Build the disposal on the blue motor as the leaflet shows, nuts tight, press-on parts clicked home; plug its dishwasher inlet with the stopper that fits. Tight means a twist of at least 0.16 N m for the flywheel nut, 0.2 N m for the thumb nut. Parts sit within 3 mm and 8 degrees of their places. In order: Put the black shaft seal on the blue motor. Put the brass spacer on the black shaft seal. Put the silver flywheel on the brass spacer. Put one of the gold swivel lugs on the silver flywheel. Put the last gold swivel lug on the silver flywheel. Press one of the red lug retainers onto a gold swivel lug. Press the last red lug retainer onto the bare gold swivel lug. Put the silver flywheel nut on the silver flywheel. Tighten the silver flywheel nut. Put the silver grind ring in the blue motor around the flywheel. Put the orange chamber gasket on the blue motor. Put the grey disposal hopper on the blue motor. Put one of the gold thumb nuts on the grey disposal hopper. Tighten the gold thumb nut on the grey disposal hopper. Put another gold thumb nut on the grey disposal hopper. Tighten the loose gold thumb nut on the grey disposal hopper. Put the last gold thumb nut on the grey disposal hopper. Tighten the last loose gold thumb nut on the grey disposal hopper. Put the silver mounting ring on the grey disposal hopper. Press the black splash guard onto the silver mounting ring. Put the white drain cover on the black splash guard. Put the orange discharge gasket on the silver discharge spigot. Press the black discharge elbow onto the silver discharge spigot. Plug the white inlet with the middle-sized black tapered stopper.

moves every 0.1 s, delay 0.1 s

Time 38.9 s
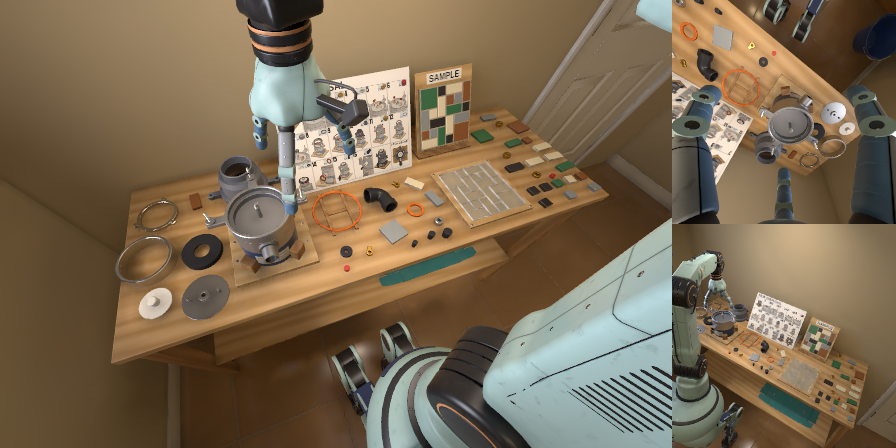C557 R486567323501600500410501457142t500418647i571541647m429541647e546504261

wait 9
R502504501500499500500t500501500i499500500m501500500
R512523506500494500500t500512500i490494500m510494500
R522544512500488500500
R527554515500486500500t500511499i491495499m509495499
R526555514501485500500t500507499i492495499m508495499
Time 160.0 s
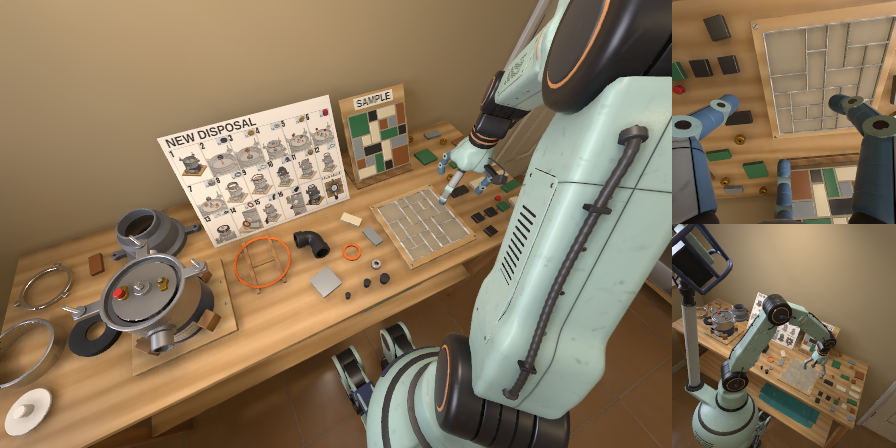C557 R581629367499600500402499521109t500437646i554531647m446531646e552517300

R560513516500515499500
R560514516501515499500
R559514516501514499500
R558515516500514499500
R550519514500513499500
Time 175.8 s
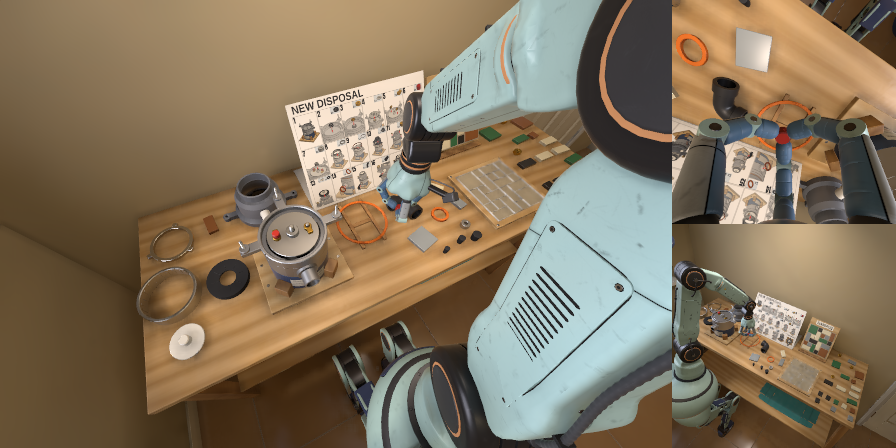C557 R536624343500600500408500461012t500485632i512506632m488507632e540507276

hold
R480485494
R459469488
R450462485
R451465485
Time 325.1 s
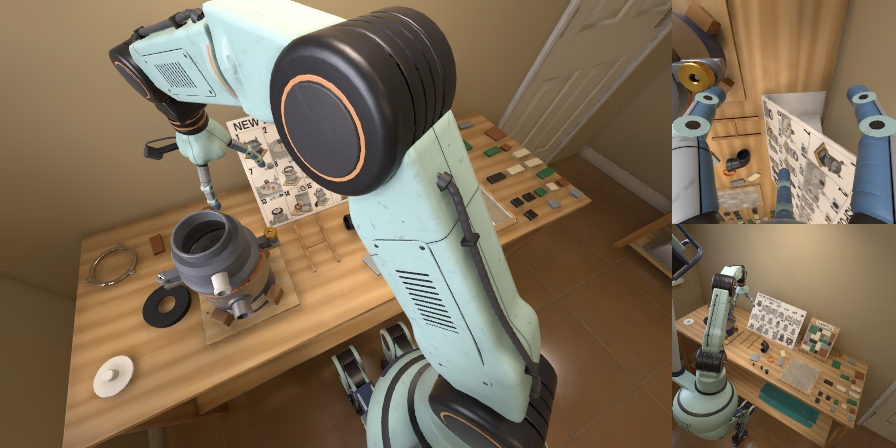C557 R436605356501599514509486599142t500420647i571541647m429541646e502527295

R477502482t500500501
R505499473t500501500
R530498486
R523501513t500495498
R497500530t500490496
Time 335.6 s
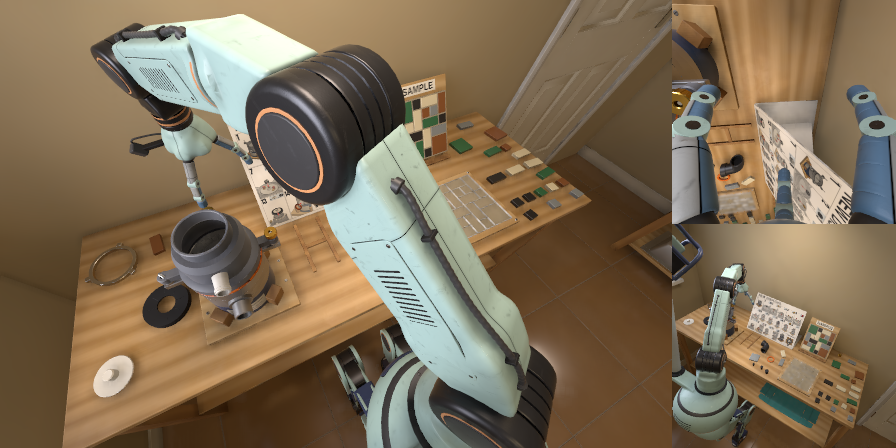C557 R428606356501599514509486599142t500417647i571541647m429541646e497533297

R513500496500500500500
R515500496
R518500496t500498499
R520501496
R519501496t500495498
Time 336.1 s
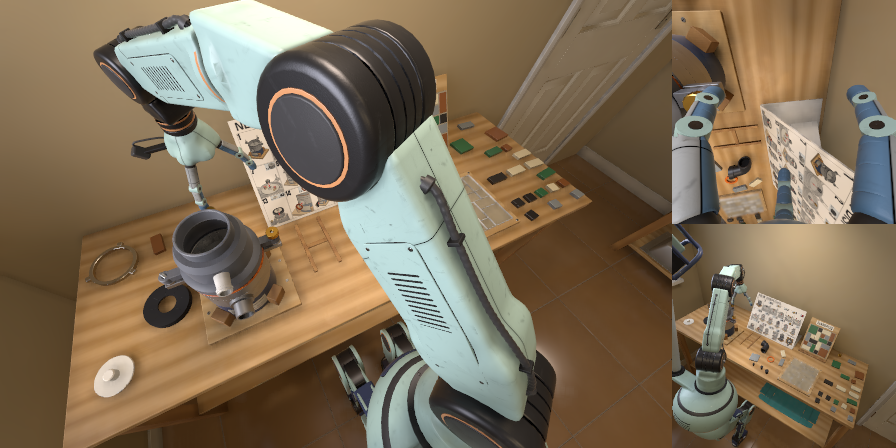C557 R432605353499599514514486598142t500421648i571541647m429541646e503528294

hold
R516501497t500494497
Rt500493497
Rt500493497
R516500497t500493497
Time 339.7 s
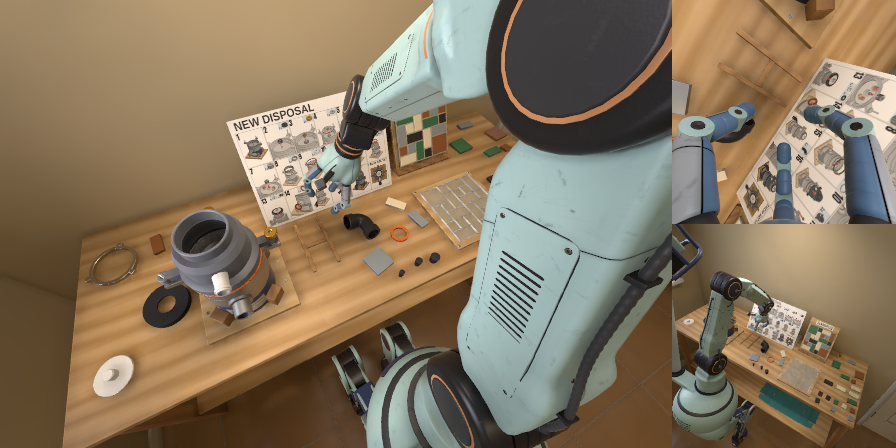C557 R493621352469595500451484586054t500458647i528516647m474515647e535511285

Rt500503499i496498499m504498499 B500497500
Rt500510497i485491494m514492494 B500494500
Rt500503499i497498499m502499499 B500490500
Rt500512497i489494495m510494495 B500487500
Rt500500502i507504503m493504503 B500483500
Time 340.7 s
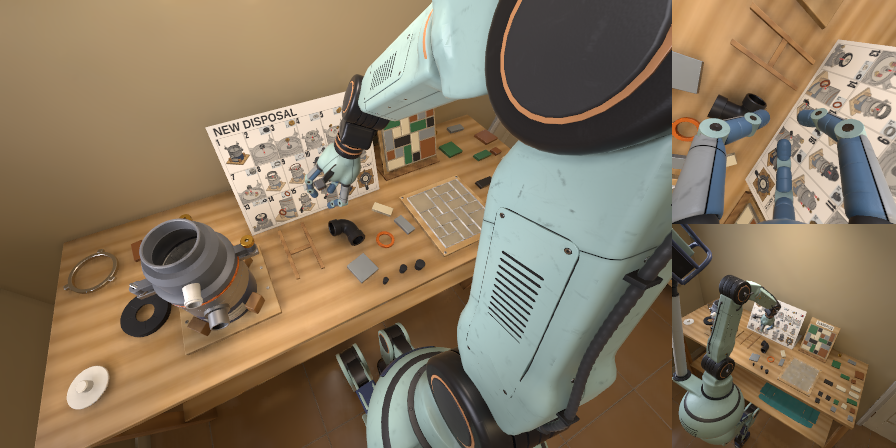C557 R493621352469595500451484586037t500473647i523513647m478513646e535511286

B499468499
B499466499
B500464500
B500463500
B500462500
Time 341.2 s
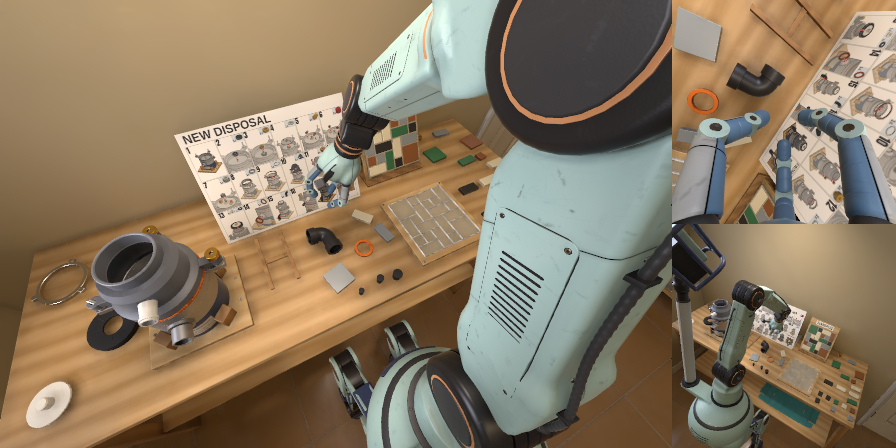C557 R493621352469595500451484586037t500473647i523513647m477513646e535511286

B500462500
B500460500
B500460500
B500461500
B499462500
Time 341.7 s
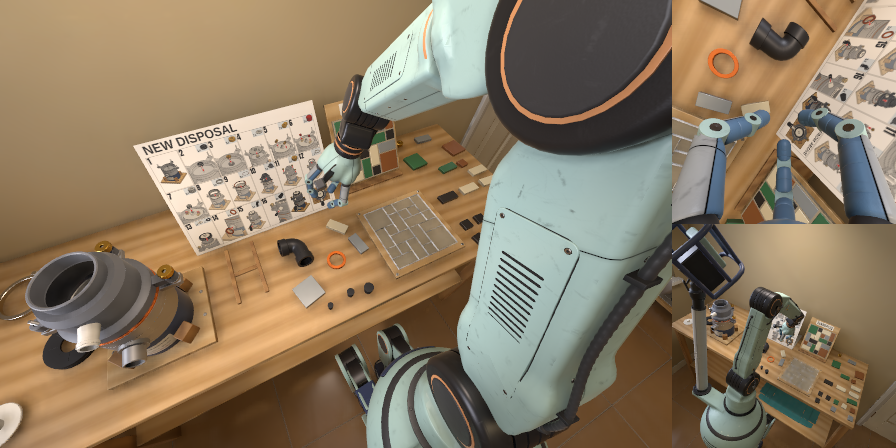C557 R493621352469595500451484586037t500473647i523513647m477513646e534511285

B499462499
B500463499
B500465500
B500467500
B500468500
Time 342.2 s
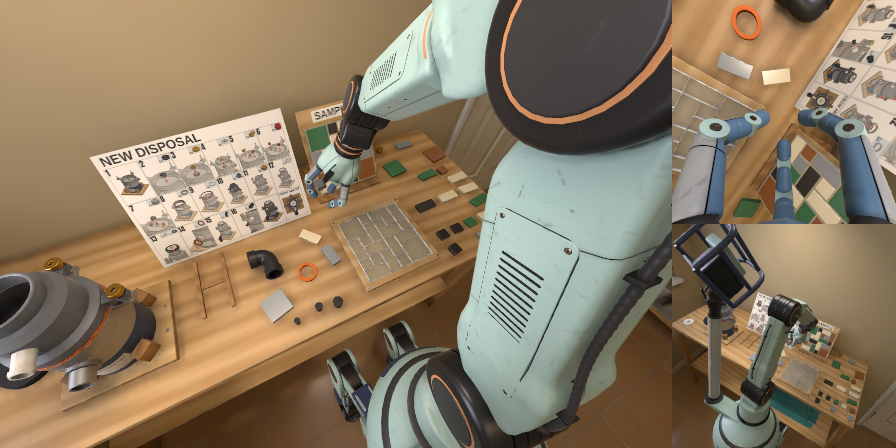C557 R493621352469595500451484586037t500473647i523513647m477513646e534511285

B500470500
B500473500
B500475500
B500478500
B500481500
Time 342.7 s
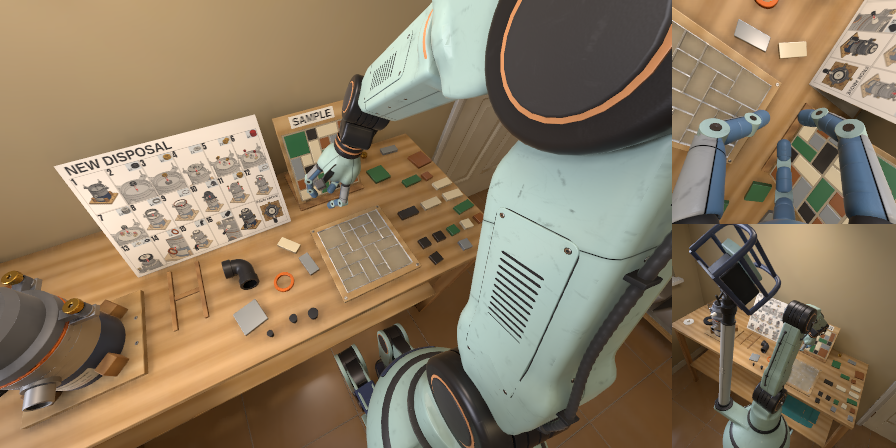C557 R493621352469595500451484586037t500473647i523513647m477513646e535511285

B500484500
B499487500
B499491500
B500494500
hold
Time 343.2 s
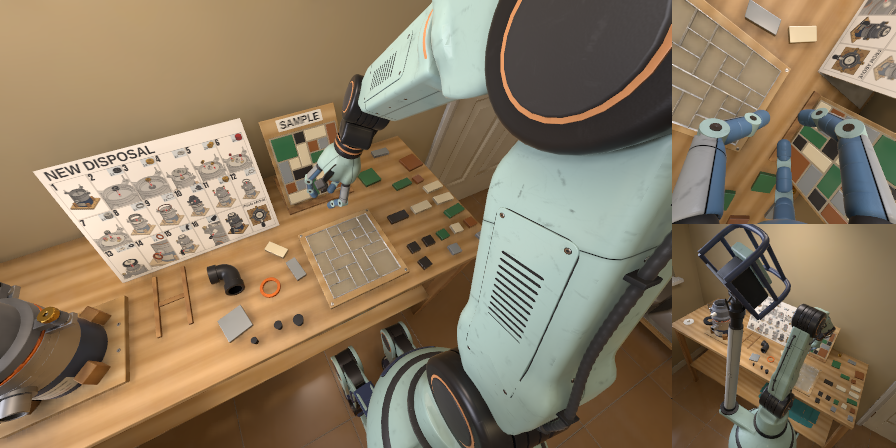C557 R492621352469595500451484586037t500473647i523513647m477513646e534511285

hold
hold
hold
hold
R505477512
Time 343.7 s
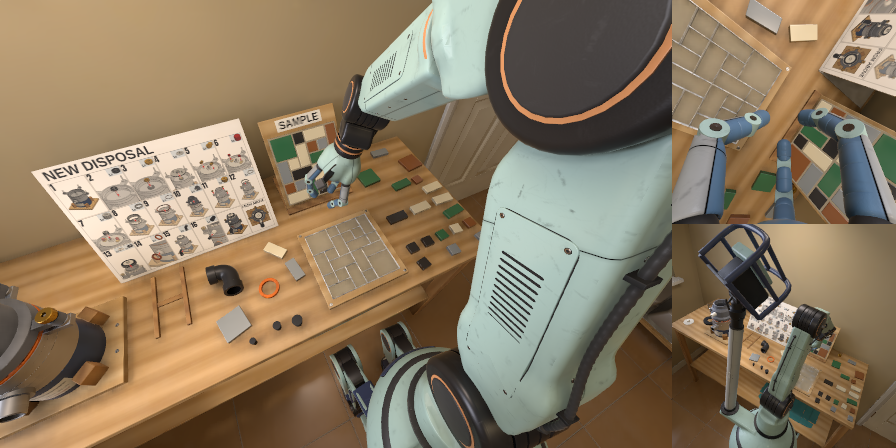C557 R493621352469595500451484586037t500473647i523513647m477513646e535511286

R511455524500499500500
R514446530
R513449531500499500500
R515456535501498500500
R517467540
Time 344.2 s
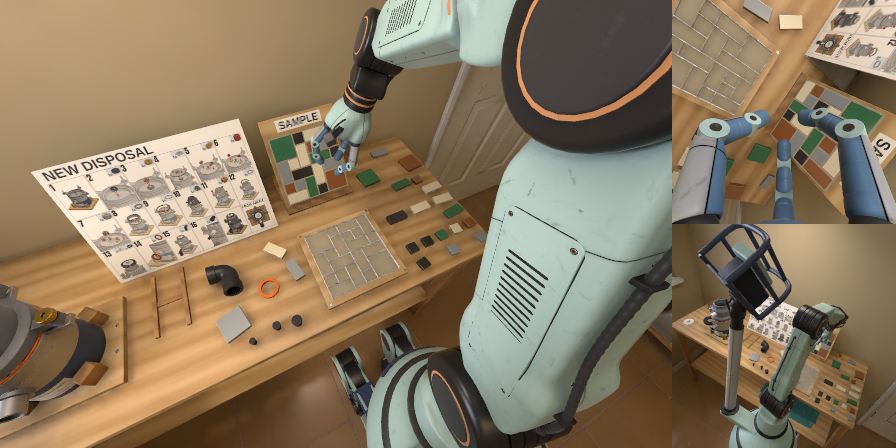C557 R498600363469595499450484585037t500473647i523513647m477513646e536510285

R521480547500499500500
R523491553500499500500
R525498557
R525502557501499500500
R524507553
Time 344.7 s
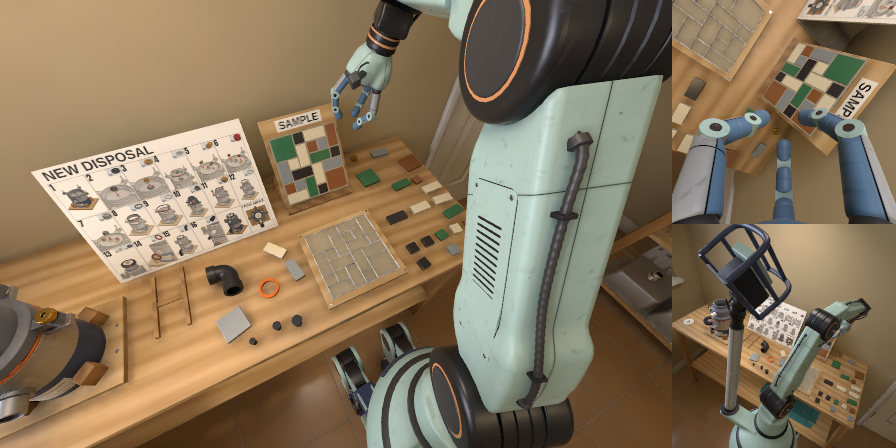C557 R509590389469595499448484584037t500473647i523513647m477513646e538521304

R521514548501499500500
R516528538501499500500
R512542528
R508553518501499500500
R505559512
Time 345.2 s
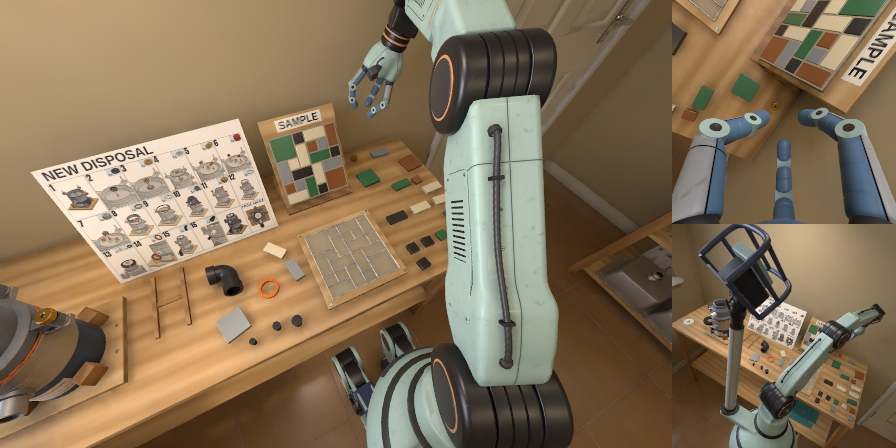C557 R519601412469595499446484583037t500473647i523513647m477513646e541541326

R504561510502499500500
R504561510
R501555510
R496549511
R487535513
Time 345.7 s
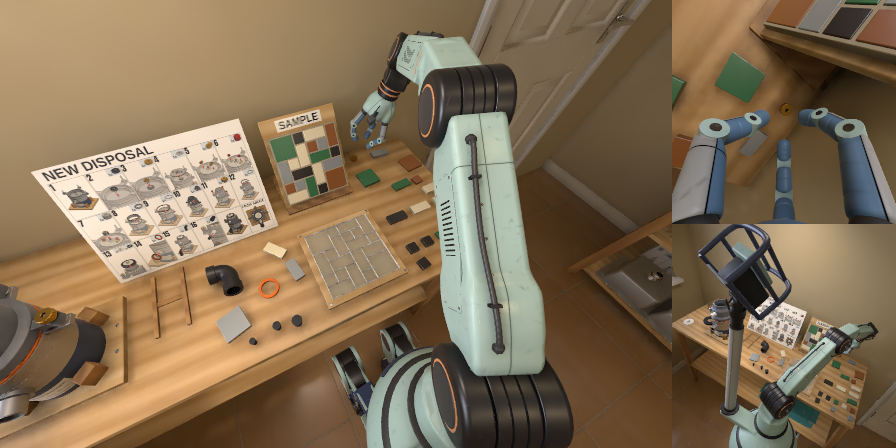C557 R520633418469595499445483581037t500473647i523513647m477513646e542553334

R481521513
R486509508
hold
hold
R500500500
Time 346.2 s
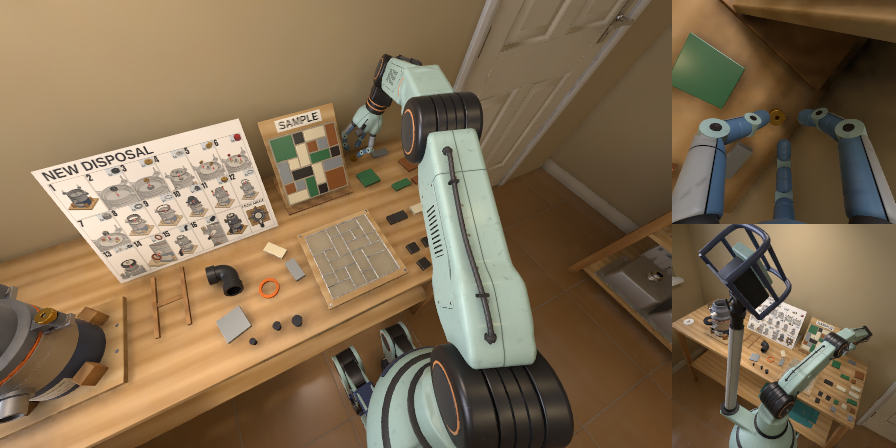C557 R514644423469595499445483581037t500473647i523513647m477513646e539564339

R500500500500499500500
hold
R504500498505497497500
R511500495515491491500
R515498491521485487500
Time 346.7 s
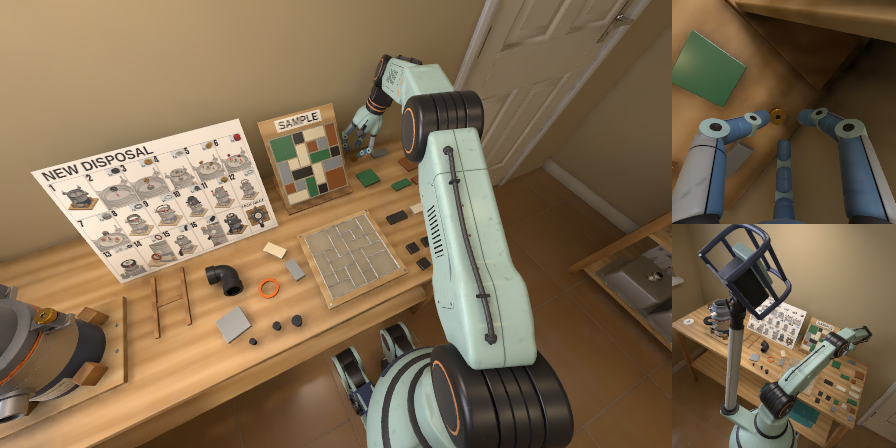C557 R515644422471596502442481579037t500473647i523513647m477513646e539561338

R515498490520481485500
R511499493516477485500
R504500496509472487500
R500501497505469489500
R498501498502467490500
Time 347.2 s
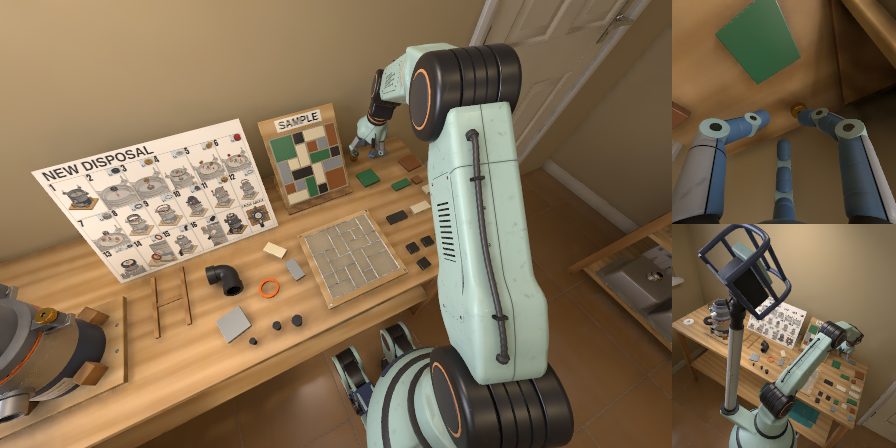C557 R522643419487596524412478543037t500473647i523513647m477513647e536544328

R497500498501466490500
R496501498500466490500
R495501500500466491500
R494502502500466492500
R493502504499465492500
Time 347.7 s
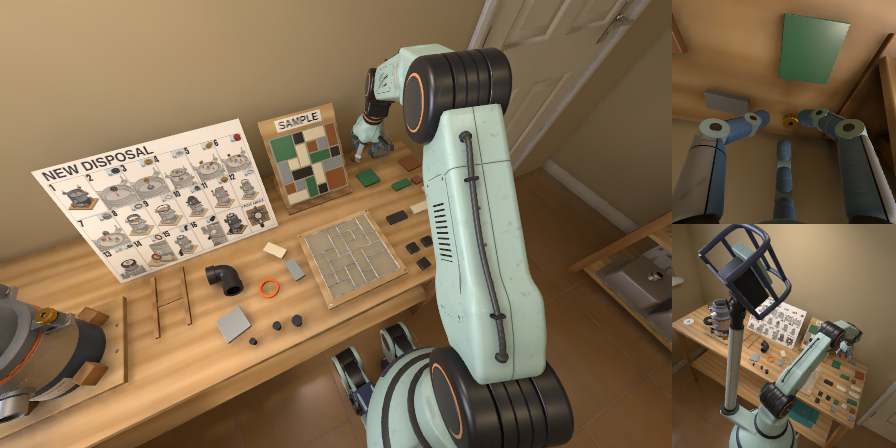C557 R520644418491598519402494481037t500473647i523513647m477513647e535546329

R491503507498466492500
R489504509498465493500
R487504510498465494500
R490503508498473495500
R495502504499487498500
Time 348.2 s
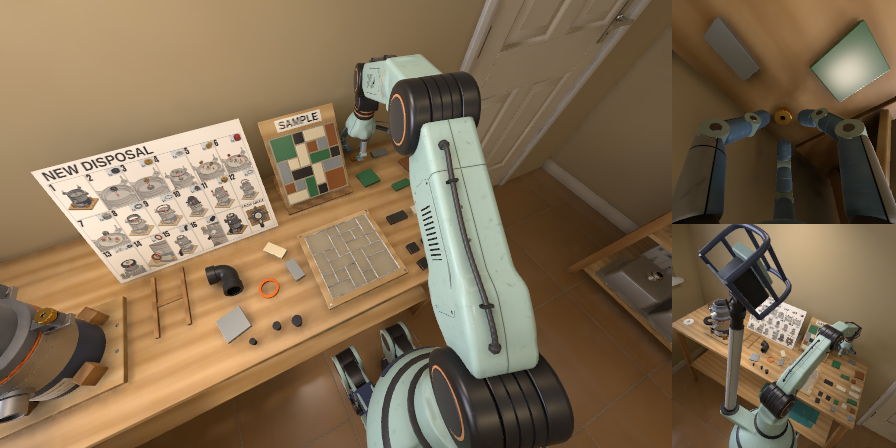C557 R515645422494599511434504425037t500473647i523513647m477513647e532556334

R499501501500497500500
hold
R500500500
R501505500
R502516500501501500500
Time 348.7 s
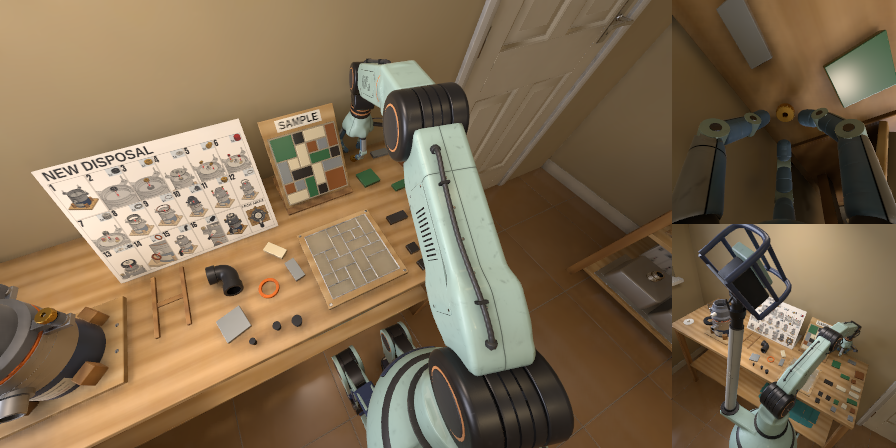C557 R514646423495599509443505418037t500473647i523513647m477513647e531559335

R502520500
R501516501
R500510500
R500504500
hold
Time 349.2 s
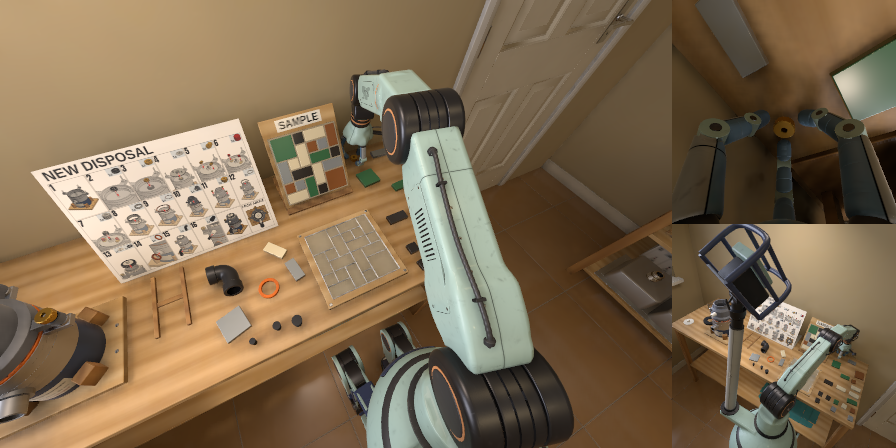C557 R514654423495599510442505419037t500473647i523513647m477513647e531562337

hold
Rt500505500i495497500m504498500
hold
Rt500505500i495497500m504498500
Rt500505500i495497500m504497500
Rt500505500i495497500m504498500
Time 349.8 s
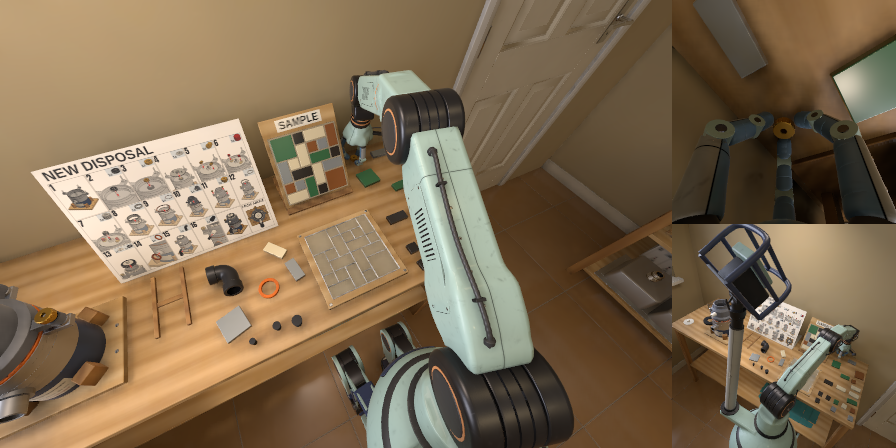C557 R514654423495599510442505419027t500478647i518510647m481511647e531562337

Rt500505500i495497500m504497500
Ri494497500m501500500
Rt500504498i494497497m505497497
Rt500508496i489494494m511494495
Rt500509495i488493492m513492493
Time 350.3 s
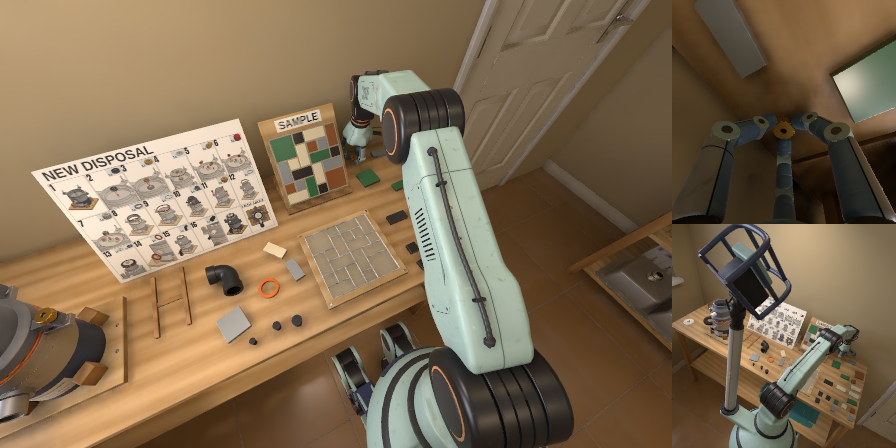C557 R514654423495599510442505419021t500482647i515509648m483510647e531562337

hold
Rt500509496
hold
Rm513493494
Ri488493494
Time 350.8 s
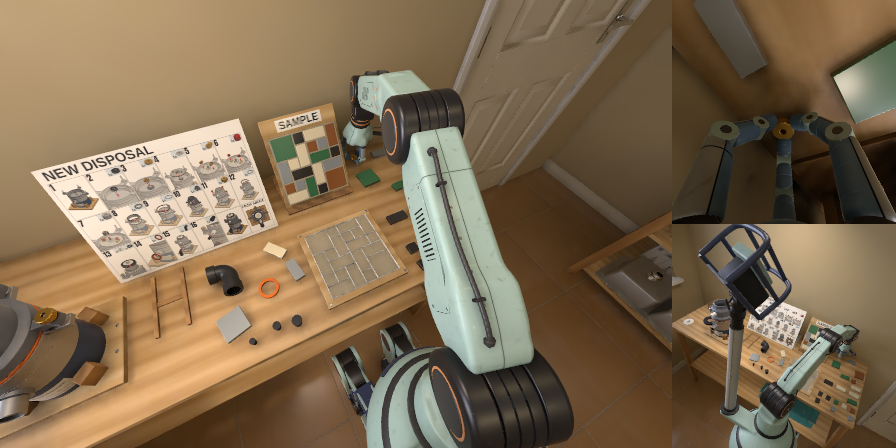C557 R514654423495599510442505419019t500483646i514508646m483509646e531562337

Rt500510495i488493493m513492493
hold
R500497500i487493493m513492493
R501492500
R506486500
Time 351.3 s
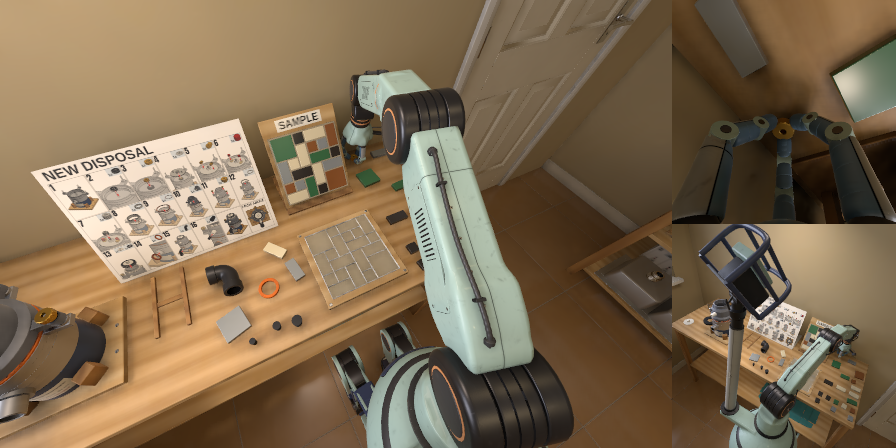C557 R514653423495599510442505419019t500483646i514508646m484509646e531562337

R514481500
R515471499500505500500
R510460496499511500500
R502450494498517500500
R497445493498521500500
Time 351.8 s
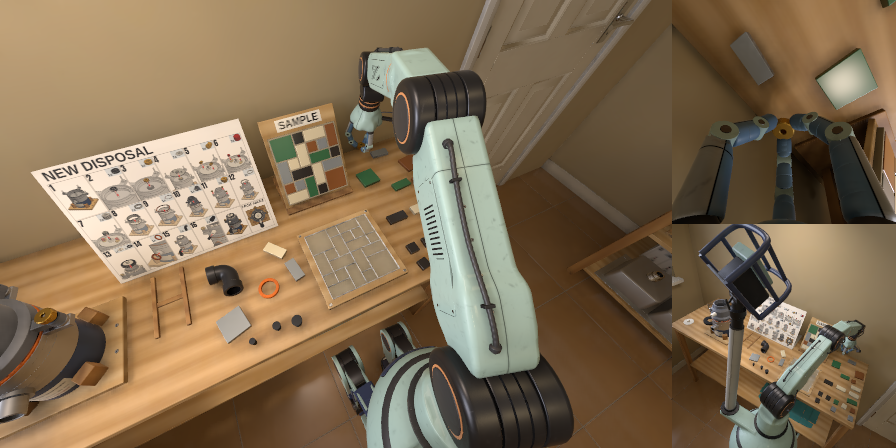C557 R520637422496599510434505425019t500483646i514508646m484509646e534554333

R494441492498523499500
R493442490498524499500
R492442490499524500500
R493442491499523500500
R491447483499523500500
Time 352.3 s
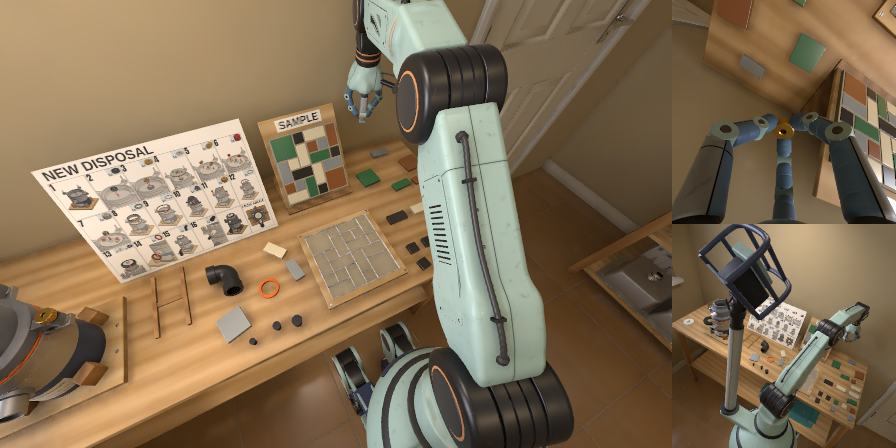C557 R517606417501600509408504461019t500483646i514508646m484509646e532544327

R486460470499524500500
R483469457499524499500
R484476450499523499500m513491493
R487480446499523500500
R490482444500524500500
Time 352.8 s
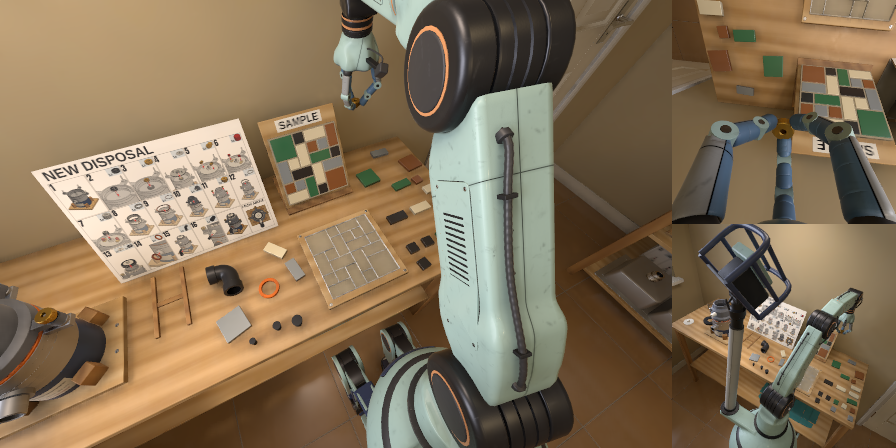C557 R510587397505600507400505504019t500483646i514508646m484509646e530528312

R492484442500524499500
R494485442500523499500
R495485443500523500500
R497485442500524499500
R498489455499519499500
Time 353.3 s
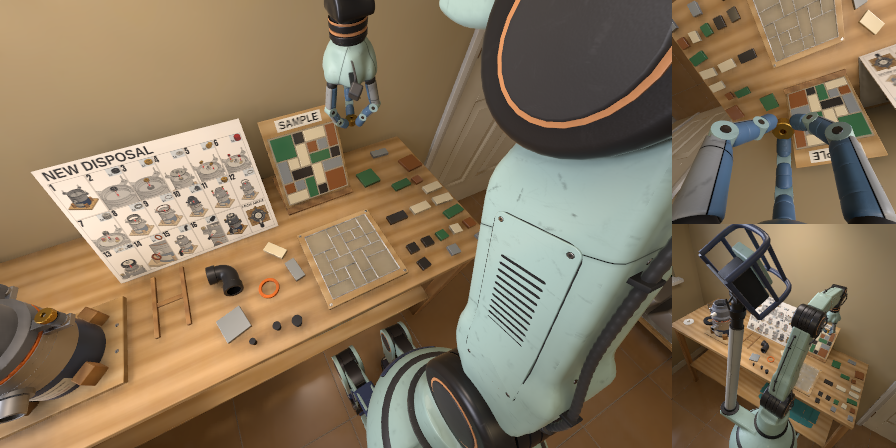C557 R507579366509599507412505546019t500483646i514508646m484509646e534511285

R499495478499509500500
hold
hold
hold
hold
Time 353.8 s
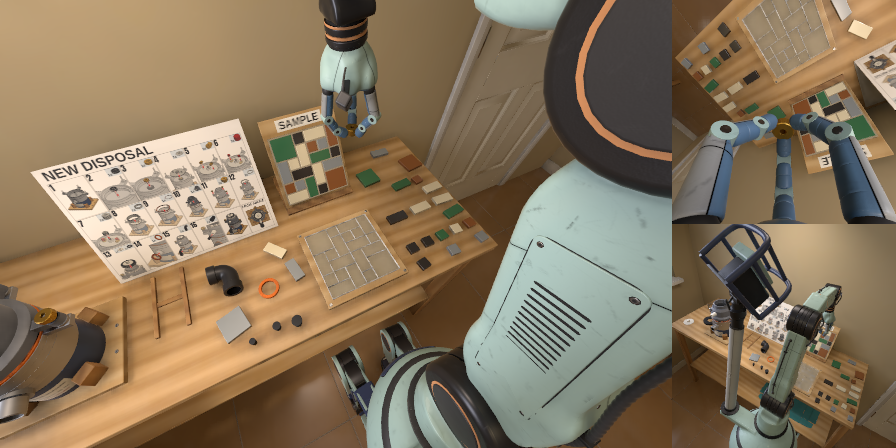C557 R506577357510599505418506557019t500483646i514508646m484509646e537507276

hold
R499500500
hold
Rm513490493
hold
hold
